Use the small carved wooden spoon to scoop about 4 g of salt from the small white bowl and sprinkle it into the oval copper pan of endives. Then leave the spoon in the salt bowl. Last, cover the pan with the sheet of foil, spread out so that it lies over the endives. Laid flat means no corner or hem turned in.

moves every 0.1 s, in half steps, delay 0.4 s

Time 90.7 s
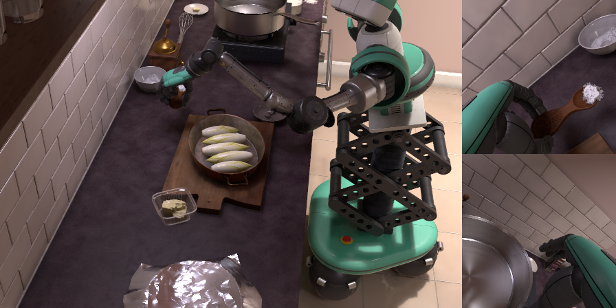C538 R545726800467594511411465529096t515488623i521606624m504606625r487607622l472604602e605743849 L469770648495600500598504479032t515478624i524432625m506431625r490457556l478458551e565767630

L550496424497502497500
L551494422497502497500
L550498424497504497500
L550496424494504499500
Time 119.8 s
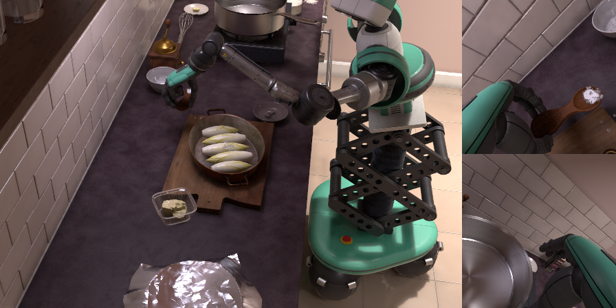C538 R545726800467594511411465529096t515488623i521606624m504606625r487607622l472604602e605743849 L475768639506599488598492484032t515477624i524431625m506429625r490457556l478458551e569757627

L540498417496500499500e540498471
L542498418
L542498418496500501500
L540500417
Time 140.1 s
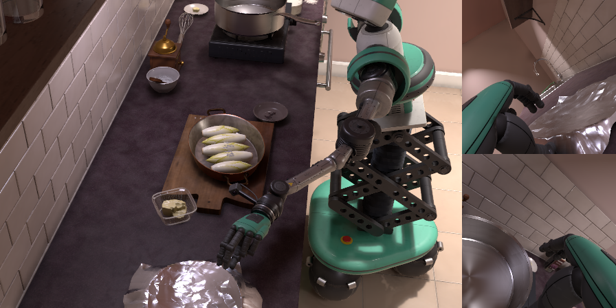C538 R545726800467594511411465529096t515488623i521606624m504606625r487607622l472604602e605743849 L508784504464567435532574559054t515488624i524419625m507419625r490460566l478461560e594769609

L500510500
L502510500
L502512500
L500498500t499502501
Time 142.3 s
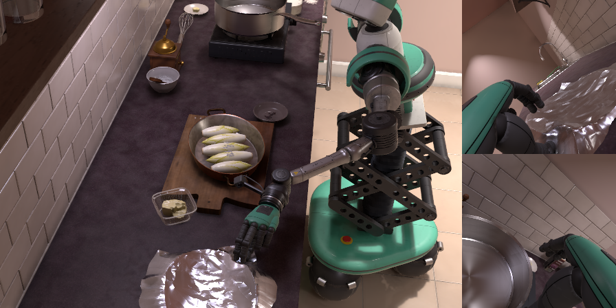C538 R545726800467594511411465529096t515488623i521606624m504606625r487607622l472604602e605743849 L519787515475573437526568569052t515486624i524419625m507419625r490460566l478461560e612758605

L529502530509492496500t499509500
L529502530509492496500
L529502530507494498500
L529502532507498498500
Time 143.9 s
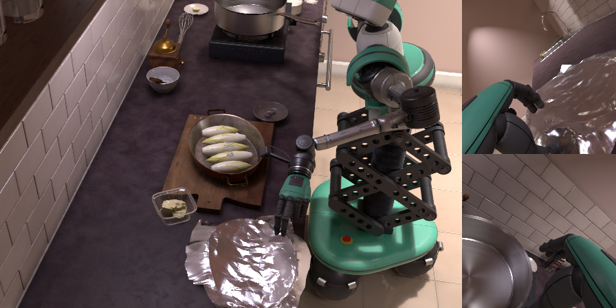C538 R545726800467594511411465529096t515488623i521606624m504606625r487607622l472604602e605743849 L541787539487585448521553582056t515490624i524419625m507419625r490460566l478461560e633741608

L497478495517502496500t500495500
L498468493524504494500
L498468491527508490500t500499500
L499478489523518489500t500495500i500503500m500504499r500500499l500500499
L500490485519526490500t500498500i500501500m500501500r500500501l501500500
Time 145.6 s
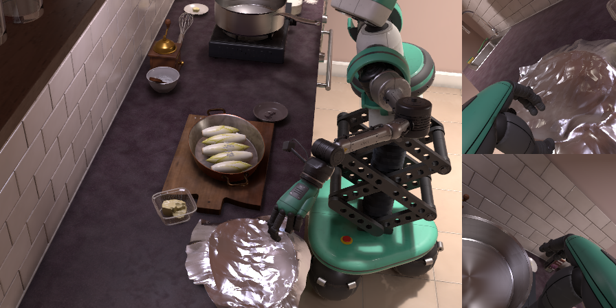C538 R545726800467594511411465529096t515488623i521606624m504606625r487607622l472604602e605743849 L541784531493599490572512569043t515482624i524424625m507424625r490460566l479461560e626750605

L501504496503510497500
hold
hold
hold
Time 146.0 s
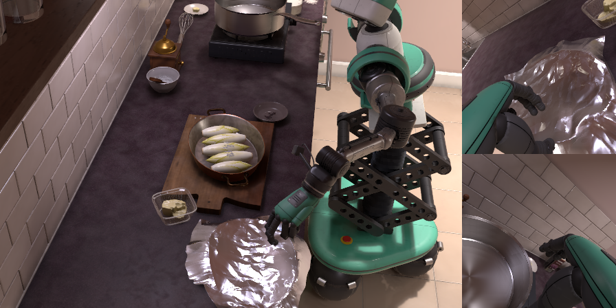C538 R545726800467594511411465529096t515488623i521606624m504606625r487607622l472604602e605743849 L541784529497600498585504553043t515482624i524424625m507424625r490460566l479461560e614756605

L502500500
L502504500
L501506502
L501508502
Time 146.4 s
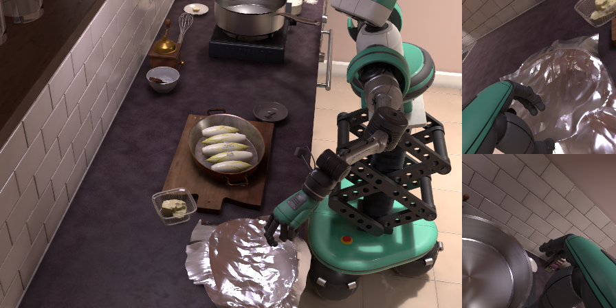C538 R545726800467594511411465529096t515488623i521606624m504606625r487607622l472604602e605743849 L541785529498600499586502550043t515482624i524424625m507424625r490460566l479461560e612756605

L503510503500502500500
L503510503
L503512503
L503512503
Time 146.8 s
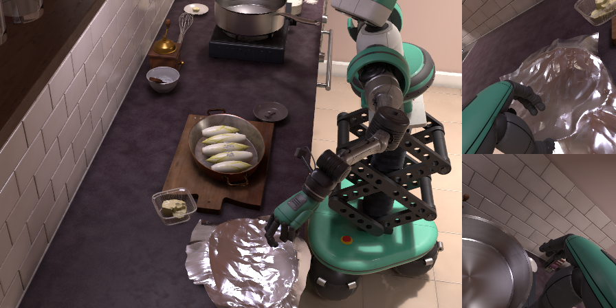C538 R545726800467594511411465529096t515488623i521606624m504606625r487607622l472604602e605743849 L541786529498600499586503551043t515482624i524424625m507424625r490460566l479461560e614756605

L501512502500502500500
L502510500
L500510500
L500510500
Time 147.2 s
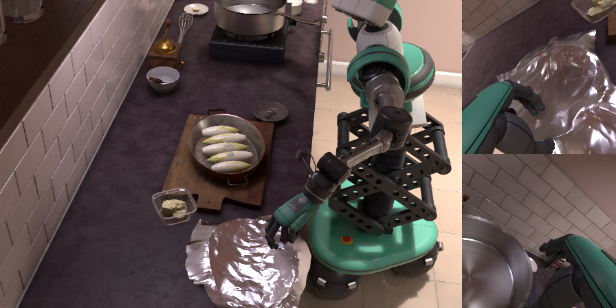C538 R545726800467594511411465529096t515488623i521606624m504606625r487607622l472604602e605743849 L542788529498600499587503550043t515482624i524424625m507424625r490460566l479461560e617755604

L500512500
L502512500
L500510500
L500510500
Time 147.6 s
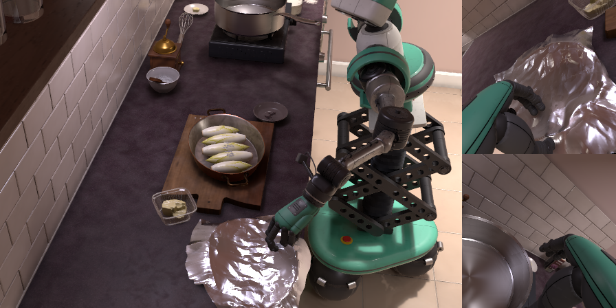C538 R545726800467594511411465529096t515488623i521606624m504606625r487607622l472604602e605743849 L542791529498600499587503549043t515482624i524424625m507424625r490460566l479461560e617756604

L500514500
L500500500
Lt500501501
L497500497
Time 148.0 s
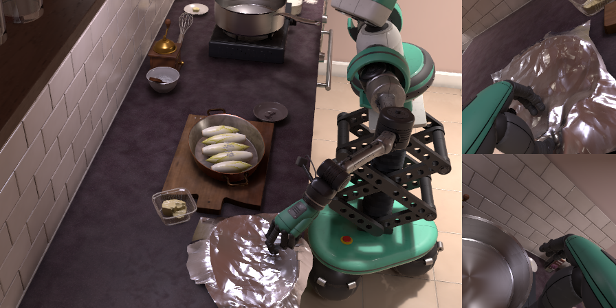C538 R546726800467594511411465529096t515488623i521606624m504606625r487607622l472604602e605743849 L542792529498600499587503549043t515482624i524424625m507424625r490460566l479461560e618756604

hold
hold
hold
Lt500494500i500505500m500504500
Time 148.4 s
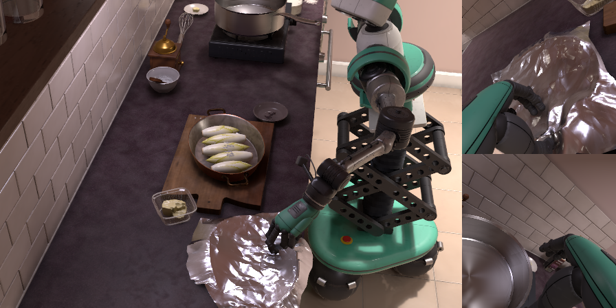C538 R545726799467594511411465529096t515488623i521606624m504606625r487607622l472604602e605743849 L542792529498600499587502549043t515482624i524424625m507424625r490460566l479461560e618756604

L500504500
Li500505500m500504500
Lt500494499i500505500m500504500
L497506497t500494499i500505500m500504500
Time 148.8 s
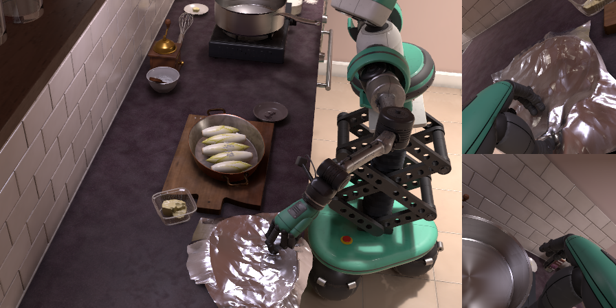C538 R545726800467594511411465529096t515488623i521606624m504606625r487607622l472604602e605743849 L542792530498600499587503549040t515481625i524427625m507425625r490460566l479461560e618756604

Li500505500m500504500
Li500505500m500504500
Lt500496500i500505500m500504500
Lt500496500i500505500m500504500
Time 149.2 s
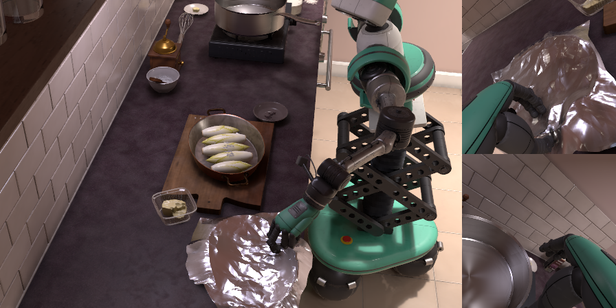C538 R546726800467594511411465529096t515488623i521606624m504606625r487607622l472604602e605743849 L542792530498600499587502549031t515477624i524432625m507430625r490460566l479461560e618756604

L498506500t500495500i500505500m500504500
Lt500495500i500505500m500504500
Lt500494500i500506500m500504500
Lt500494500i500506500m500505500
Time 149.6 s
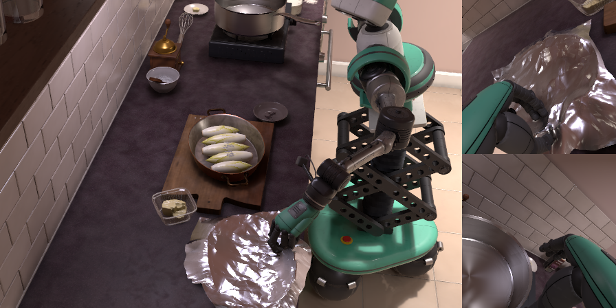C538 R546726800467594511411465529096t515488623i521606624m504606625r487607622l472604602e605743849 L542792530498600499587502549024t515475624i524438625m507435625r490460566l479461560e618756604

Lt500493500i500506500
Lt500492499i500506499m500505500
Lt500491499i500507499m500505500
Lt501491499i500506499m500505500
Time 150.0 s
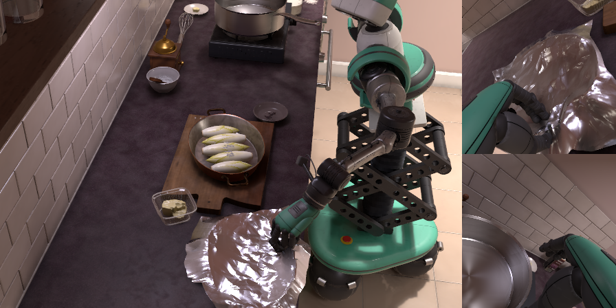C538 R546726800467594511411465529096t515488623i521606624m504606625r487607622l472604602e605743849 L543792530498600499587502549016t515473625i524444626m507439625r490460566l479461560e618756604

L497506497m500505500
Lt501492499i499503499m500505500
Lt500492499m500505500
Lm500505500
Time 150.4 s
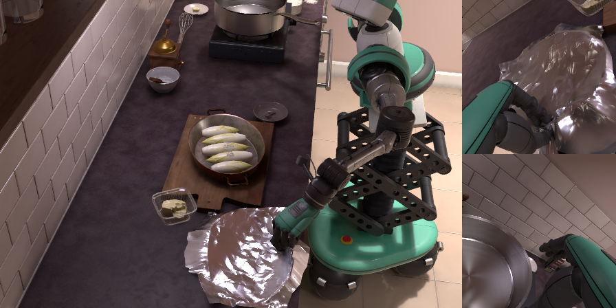C538 R546726800467594511411465529096t515488623i521606624m504606625r487607622l472604602e605743849 L543792530498600499587502549005t514468625i524450626m507445625r490460566l479461560e618756604

Lt500492499
Lt501495499m499502499
Lt501490497i499505498m499504497r500500499l500499499
Lt502484495i498507497m499507496r500500497l500500497
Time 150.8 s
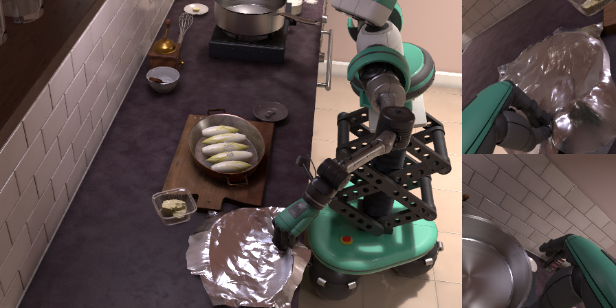C538 R546726800467594511411465529096t515488623i521606624m504606625r487607622l472604602e605743849 L542792530498600499587503549000t514464625i524452625m507450626r490460566l479461560e618756604

Lt502482494i497508497m499508496
Lr500500497l501500497
Lr500500497l501499497
hold
Lr500500497l500500498
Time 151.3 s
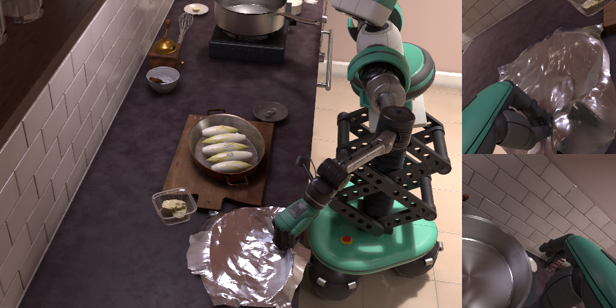C538 R546726800467594511411465529096t515488623i521606624m504606625r487607622l472604602e605743849 L542792530498600499587503549000t515463625i525452625m507451625r490460564l479461558e618756604

Lr500500497l500500498
L499502498l500500498
L499490498r500499497l500499498
L500476498l500499498
L502460500500498502500
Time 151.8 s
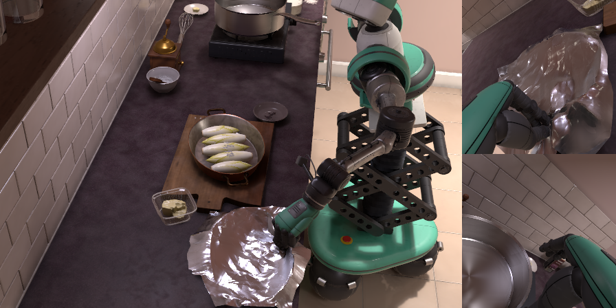C538 R546726800467594511411465529096t515488623i521606624m504606625r487607622l472604602e605743849 L542792530498600499587503549000t515463625i524452625m506452625r490460560l479460554e618756604

L500450506499498504500r500499499l500499499
L499442512496500507500
L495438519493500511500r499499499
L493434527492500516500r499499499
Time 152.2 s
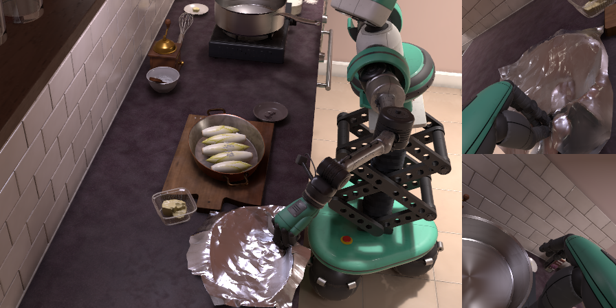C538 R545726799467594511411465529096t515488623i521606624m504606625r487607622l472604602e605743849 L542788529497600499587503550000t515463625i524452625m506452625r490459557l479459552e617755604

L492436533491500518500
L491436535489500520500r500498499
L490442531489500518500
L494454525492500515500
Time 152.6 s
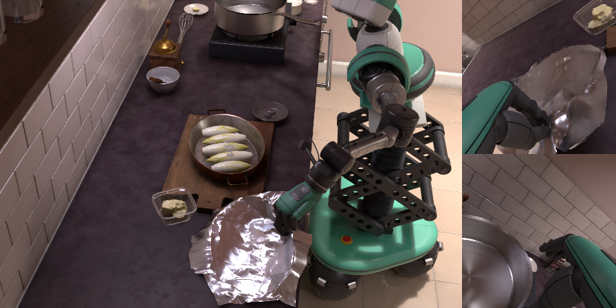C538 R545726800467594511411465529096t515488623i521606624m504606625r487607622l472604602e605743849 L541777532492600495586510550000t515463625i524452625m506452625r490458556l478459551e623752605

L496470516498502510500
L498486508499502506500
hold
hold
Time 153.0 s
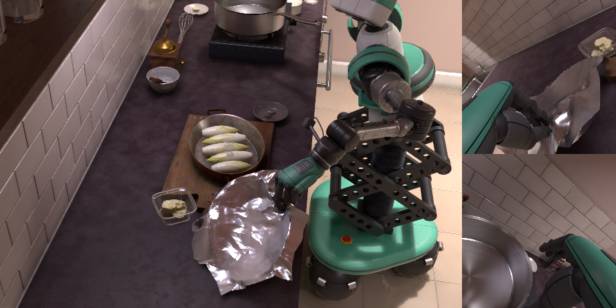C538 R546726800467594511411465529096t515488623i521606624m504606625r487607622l472604602e605743849 L539763539478597487584526548000t515463625i524452625m506452625r490457556l478459551e632749606

hold
hold
hold
hold
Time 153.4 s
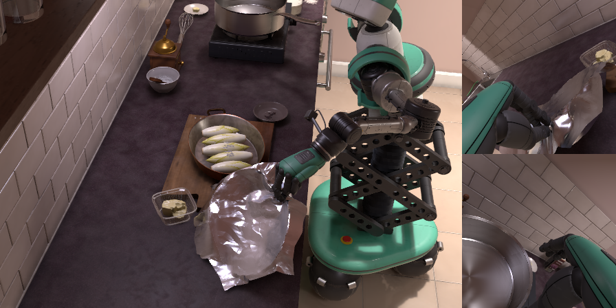C538 R545726800467594511411465529096t515488623i521606624m504606625r487607622l472604602e605743849 L538761540475596486583528547000t515463625i524452625m506452625r490457556l478459551e634749606

hold
L498476508499500504500
L496450516496500509500
L496426524490500514500
L496414532489498518500
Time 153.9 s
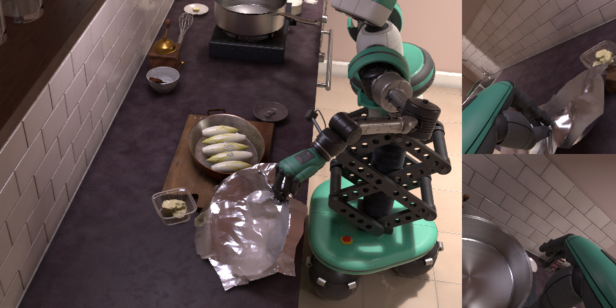C538 R545726800467594511411465529096t515488623i521606624m504606625r487607622l472604602e605743849 L538761540475596486583528547000t515463625i524452625m506452625r490457556l478459551e633749606

L492410541489498518500
L487416552491500518500
L480434569492498515500
L477452583493496511500
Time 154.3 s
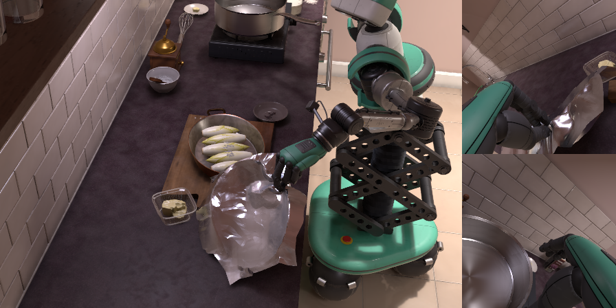C538 R545726800467594511411465529096t515488623i521606624m504606625r487607622l472604602e605743849 L537750543468593482581537546000t515463625i524452625m506452625r490457556l478459551e636747607

L471474596497494505500
L470492602500494502500
L468502603500494500500e509468515
L468502601502494500500e499468512
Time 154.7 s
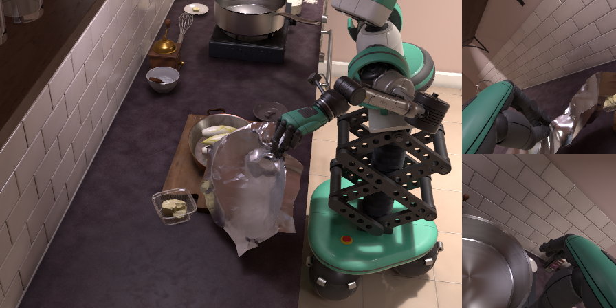C538 R545726799467594511411465529096t515488623i521606624m504606625r487607622l472604602e605743849 L534734556458588475575548545000t515463625i524452625m506452625r490457556l478459551e640743609

L470502602502494500500e489470510
L469502604502494500500e482472508
L468504603500494500500
L468502601500494500500
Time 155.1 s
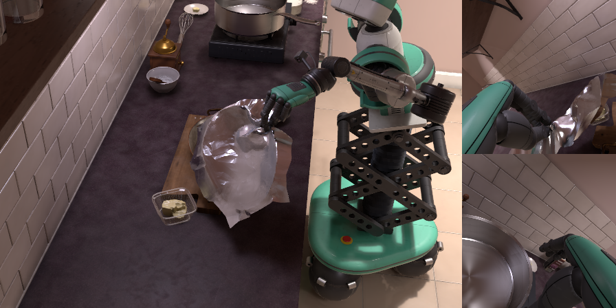C538 R545726800467594511411465529096t515488623i521606624m504606625r487607622l472604602e605743849 L527732577458586472572550547000t514463625i524452625m506452625r490457556l478459551e642737612

L468502601500494500500
L470506600502494500500
L477526583503496497500e462470511
L486546563503496495500
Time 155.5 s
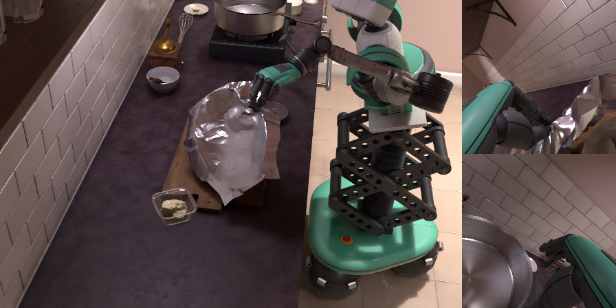C538 R545726800467594511411465529096t515488623i521606624m504606625r487607622l472604602e605743849 L520732601459586470569550551000t514463625i524452625m506452625r490457556l478459551e637731614

L501560537506498491500
L512566519509500490500
L519564513512500486500
L523558516514500485500
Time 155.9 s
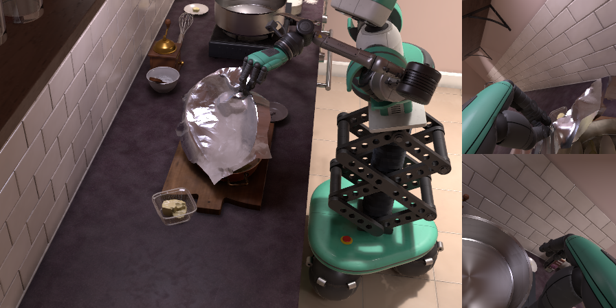C538 R545726800467594511411465529096t515488623i521606624m504606625r487607622l472604602e605743849 L515736617462587470568549554000t514463625i524452625m506452625r490457556l478459551e629725616

L524554519515500483500
L520550518515500481500
L517550513516500479500e495502497
L514548510516500477500e491504496
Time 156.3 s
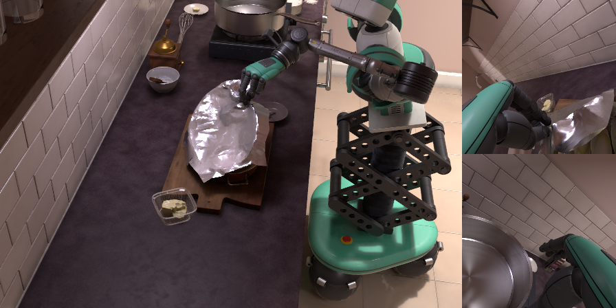C538 R545726799467594511411465529096t515488623i521606624m504606625r487607622l472604602e605743849 L518750622469592475571540558000t514463625i524452625m506452625r490457556l478459551e629727614

L511544507516500479500e489506495
L509544506515500481500
L505540505514500485500
L505538503512500486500
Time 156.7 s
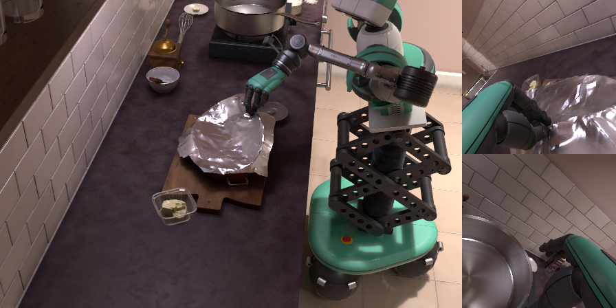C538 R545726800467594511411465529096t515488623i521606624m504606625r487607622l472604602e605743849 L522761626482597486576523561000t514463625i524452625m506452625r490457556l478459551e628728613

L504530501509500488500
L502522500506500491500
L500512500503500495500
hold
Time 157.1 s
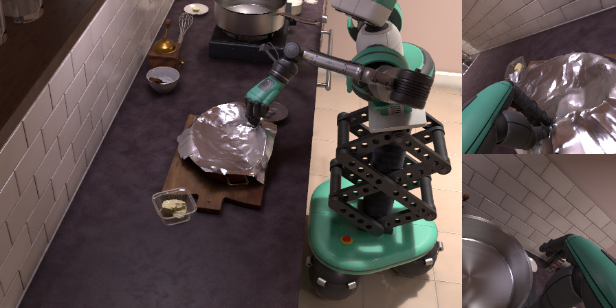C538 R545726800467594511411465529096t515488623i521606624m504606625r487607622l472604602e605743849 L524770628494600496578507563000t514463625i524452625m506452625r490457556l478459551e625731612

L502498500
hold
hold
hold
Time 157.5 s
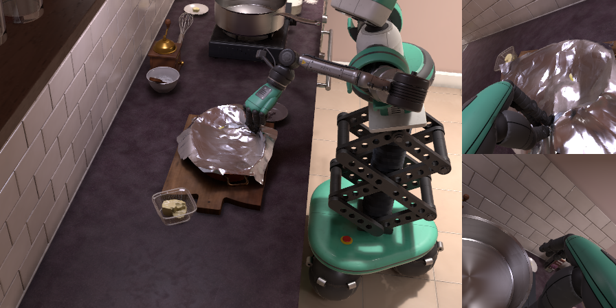C538 R545726800467594511411465529096t515488623i521606624m504606625r487607622l472604602e605743849 L525774628500600500578500563000t514463625i524452625m506452625r490457556l478459551e624731611

hold
hold
hold
hold
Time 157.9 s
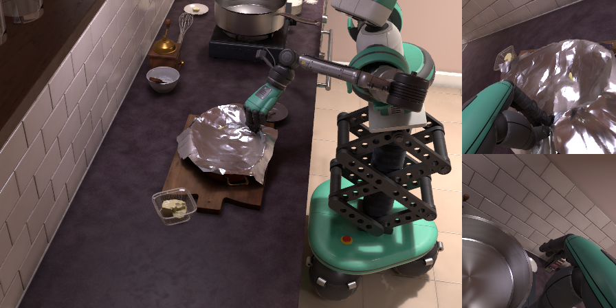C538 R545726800467594511411465529096t515488623i521606624m504606625r487607622l472604602e605743849 L525774628500600500578500563000t514463625i524452625m506452625r490457556l478459551e624731611

hold
hold
hold
hold
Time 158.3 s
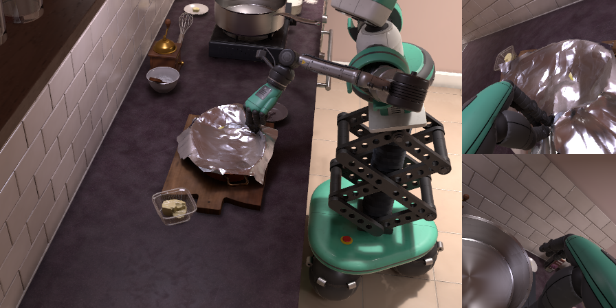C538 R545726800467594511411465529096t515488623i521606624m504606625r487607622l472604602e605743849 L525774628500600500578500563000t514463625i524452625m506452625r490457556l478459551e624731612

Lt502485495i498505498m500505497r500500501
Lt501494497i500497500m500496499r500500503l501501503
Lt501506499i502486501m500485500r500502505
Lt501510499i500483501m500483500r500503508l500502505
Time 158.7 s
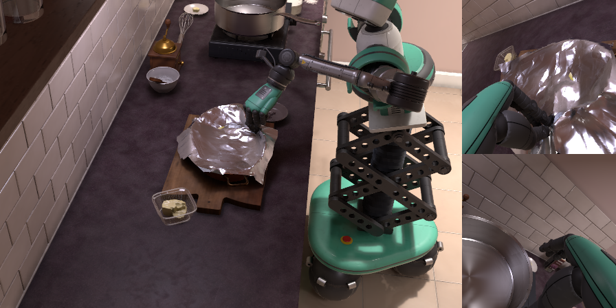C538 R545726800467594511411465529096t515488623i521606624m504606625r487607622l472604602e605743849 L525774628500600500578500563000t514463625i524452625m506452625r490457556l478459551e624731612

Lt500513501i501482500m500484501r500501504l500501503
Lt500508500i499489499r500500502
Lm500497500r500500502l500500502
Lr500500502
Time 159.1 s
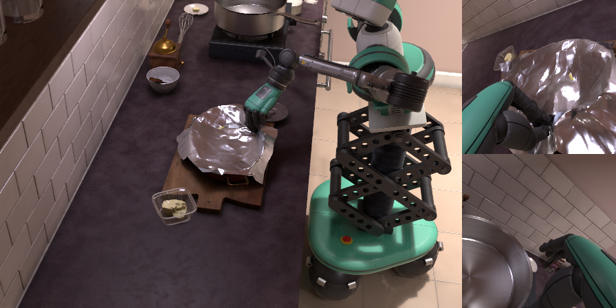C538 R545726800467594511411465529096t515488623i521606624m504606625r487607622l472604602e605743849 L525774628500600500578500563009t515466624i525443626m506441625r490459561l479460554e624731612

hold
Lr500500502l501500502
hold
Lr500501501
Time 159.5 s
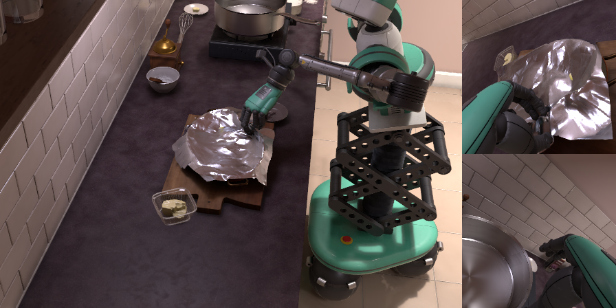C538 R545726800467594511411465529096t515488623i521606624m504606625r487607622l472604602e605743849 L525774628500600500578500563026t515474624i524433625m506433625r490459564l478461557e624731612

Lt500498500m500501500
Lt500493499i500502500m500503499r500500498l500500499
Lt501489498i499504499m500505498r500500497l500500497
Li499504499
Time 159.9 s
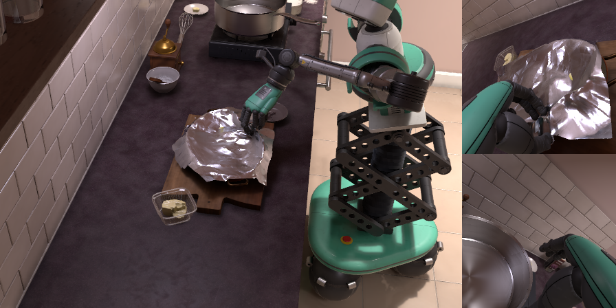C538 R545726800467594511411465529096t515488623i521606624m504606625r487607622l472604602e605743849 L525774628500600500578500563026t515474624i524432625m506433625r490459566l479461559e624731612

Lt499505501i500499500m500497501r500500502l500500501
L500492500t499514502i501492501m500491502r500500502l500500502
L500480500t499519502i501486501m500485502
L500466500t500517501i500485501m500485501r500500501l500500501
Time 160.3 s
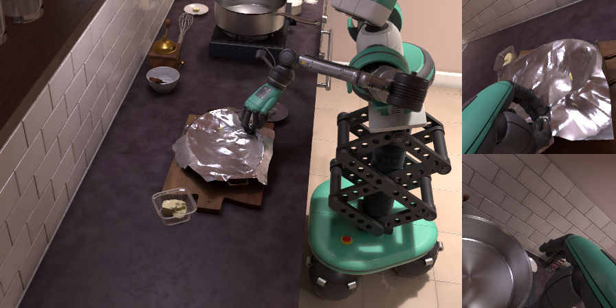C538 R545726800467594511411465529096t515488623i521606624m504606625r487607622l472604602e605743849 L525774628500600500578500563014t516465623i523436624m506437623r490460564l479461557e624731612

L500454500
L505442497i500495500
L511428490
L519416482
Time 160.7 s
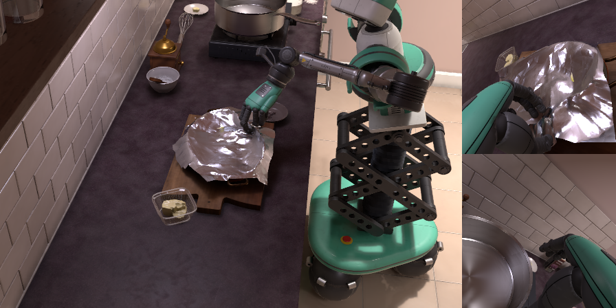C538 R545726800467594511411465529096t515488623i521606624m504606625r487607622l472604602e605743849 L525770628500600500578500563043t515482625i524423625m506423626r490460566l478461559e624731612

L529408476e521480514
L534406473e523478514
L536404472e519478515
L531414475
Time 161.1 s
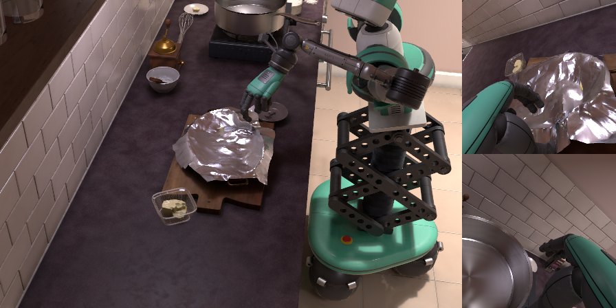C538 R545726800467594511411465529096t515488623i521606624m504606625r487607622l472604602e605743849 L527756626500600500578500563054t515488625i524418625m506418626r490460566l478461559e625729613

L524434479
L514458487
L506482493
hold
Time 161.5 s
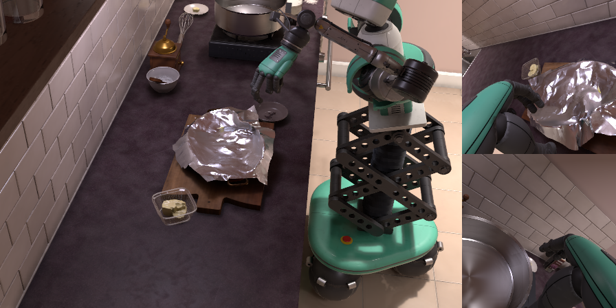C538 R546726800467594511411465529096t515488623i521606624m504606625r487607622l472604602e605743849 L534737621500600501578500563054t515488625i524418625m506418626r490460566l478461559e629724616

hold
hold
hold
hold
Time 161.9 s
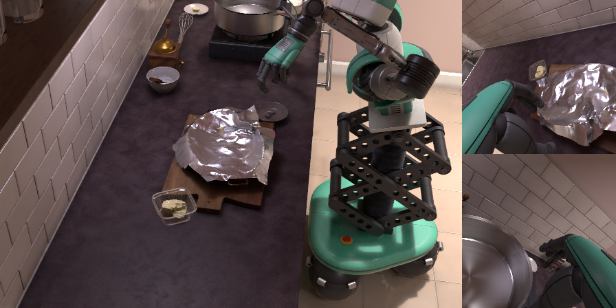C538 R545726800467594511411465529096t515488623i521606624m504606625r487607622l472604602e605743849 L536731619500600501578500563054t515488625i524418625m506418626r490460566l478461559e629723617

hold
hold
hold
hold
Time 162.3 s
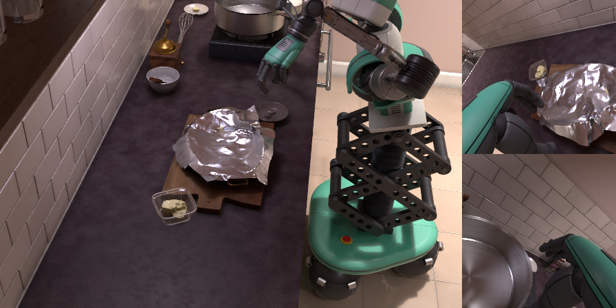C538 R545726800467594511411465529096t515488623i521606624m504606625r487607622l472604602e605743849 L536731619500600500578500563054t515488625i524418625m506418626r490460566l478461559e629723617

hold
hold
